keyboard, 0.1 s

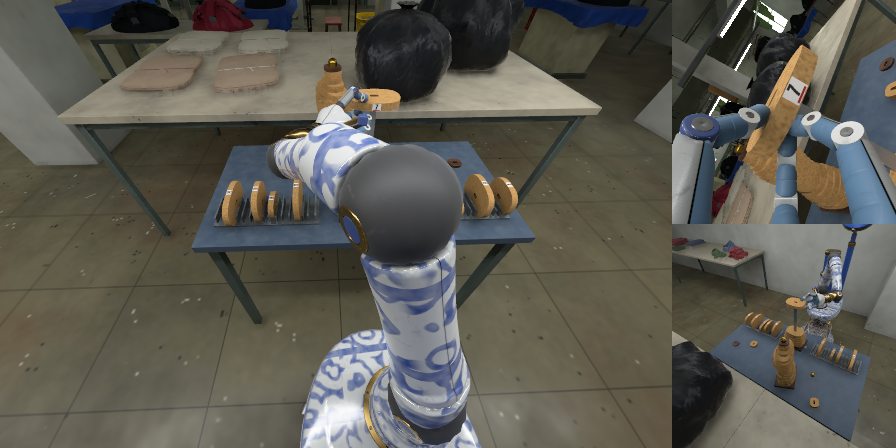R 64 273 605, 63 -3 78, 2 100 2, 10, tips 0 -22 146, 5 7 143, -6 7 143. Base. Head -7 49. Camera 644, 0 75 66, 100 0 0

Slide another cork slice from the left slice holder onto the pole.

> f2 w1 x10
